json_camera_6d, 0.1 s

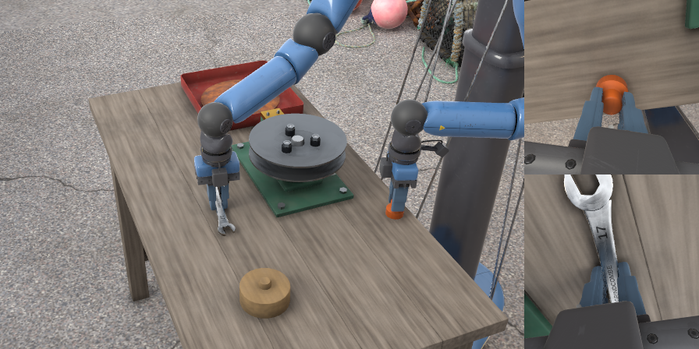R -102 64 1586, -1 81 58, -97 13 -19, 17. L 307 62 1554, 0 81 58, -3 -58 81, 22. Base. Camera 994, 1 -81 -58
{"right": {"position": [-0.102, 0.064, 1.586], "rotation": [0.225, 0.571, -0.790, -0.974, 0.126, -0.186], "gripper": 0.017}, "left": {"position": [0.307, 0.062, 1.554], "rotation": [-0.999, 0.018, -0.029, -0.034, -0.583, 0.812], "gripper": 0.022}, "base": [0.000, 0.000, 0.000]}

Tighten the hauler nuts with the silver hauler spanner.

{"right": {"position": [-0.102, 0.052, 1.576], "rotation": [0.225, 0.570, -0.790, -0.974, 0.125, -0.187], "gripper": 0.000}, "left": {"position": [0.306, 0.049, 1.544], "rotation": [-0.999, 0.017, -0.030, -0.034, -0.582, 0.812], "gripper": 0.000}, "base": [0.000, 0.000, 0.000]}
